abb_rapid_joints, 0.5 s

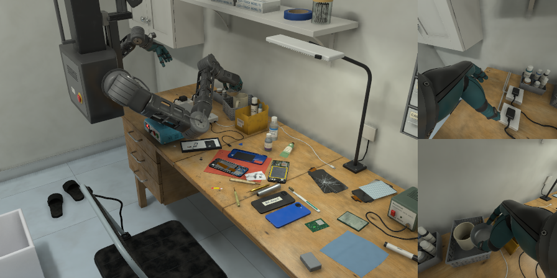R joints 49 19 -41 99 10 -92 94, 659 -93 178, 37 38 -85, 72 -69 0, 33, tips 16 13 125, 15 78 126, 6 45 63, -10 43 56. L joints 28 56 -10 138 42 -102 92, 481 285 254, 32 -34 -88, -73 -68 0, 89, tips 15 5 125, 21 -99 126, 4 -99 125, -13 -100 122. Torso joints 247. Camera -446 -1653 929, 46 75 -48, 85 -53 -3
T_ROB_R: MoveAbsJ [48.6,18.6,-41.3,99.1,10.0,-92.1,93.7], vmax, fine, tool0;
T_ROB_R: g_MoveTo 33.3;
T_ROB_R: Set_thumb [15.6,13.2,124.6];
T_ROB_R: Set_index [15.3,78.3,125.6];
T_ROB_R: Set_middle [6.5,44.7,63.2];
T_ROB_R: Set_ring [-10.0,42.7,56.1];
T_ROB_L: MoveAbsJ [28.3,55.9,-9.8,138.0,41.8,-102.4,91.7], vmax, fine, tool0;
T_ROB_L: g_MoveTo 89.1;
T_ROB_L: Set_thumb [14.8,5.1,124.6];
T_ROB_L: Set_index [21.4,-99.2,125.8];
T_ROB_L: Set_middle [4.0,-98.7,125.4];
T_ROB_L: Set_ring [-12.9,-99.6,122.0];
Set_torso [247.4];

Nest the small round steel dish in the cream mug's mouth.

T_ROB_R: MoveAbsJ [53.2,12.8,-42.2,87.1,9.1,-87.8,92.4], vmax, fine, tool0;
T_ROB_R: g_MoveTo 17.9;
T_ROB_R: Set_thumb [16.5,38.3,119.6];
T_ROB_R: Set_index [17.4,54.0,119.9];
T_ROB_R: Set_middle [6.4,44.8,63.5];
T_ROB_R: Set_ring [-10.0,42.8,56.5];
T_ROB_L: Set_thumb [14.7,5.5,124.4];
T_ROB_L: Set_index [21.4,-99.6,125.8];
T_ROB_L: Set_ring [-12.8,-99.1,121.9];
